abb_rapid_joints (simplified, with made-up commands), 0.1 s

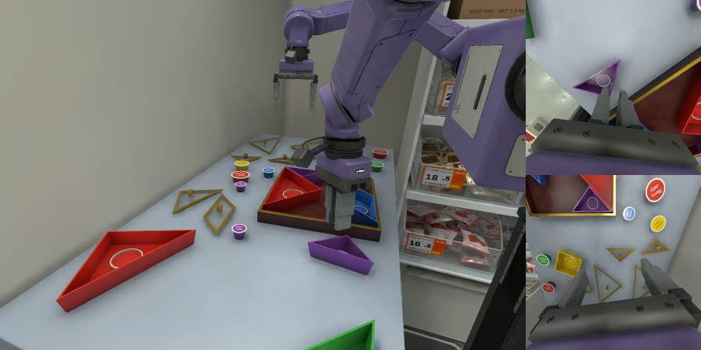R joints 129 37 54 96 92 93 -87, 520 -180 199, 0 0 -100, 96 27 0, 94. L joints 140 43 30 139 -58 -66 -49, 325 197 68, -6 6 -100, 66 -75 -8, 18. Torso joints 726. Base. Camera 293 675 355, 32 -86 -40, -93 -36 1
T_ROB_R: MoveAbsJ [129.1,36.8,53.5,96.0,92.0,93.0,-87.3], v10, fine, tool0;
T_ROB_R: g_MoveTo 94.0;
T_ROB_L: MoveAbsJ [140.2,42.9,30.4,138.7,-57.8,-66.1,-49.0], v10, fine, tool0;
T_ROB_L: g_MoveTo 17.9;
Set_torso [726.0];
Set_base [0.0,0.0,0.0];

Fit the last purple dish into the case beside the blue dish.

T_ROB_R: MoveAbsJ [129.2,36.8,53.5,96.0,92.0,93.0,-87.3], v10, fine, tool0;
T_ROB_L: MoveAbsJ [139.6,44.0,28.8,138.8,-60.5,-66.4,-52.2], v100, fine, tool0;
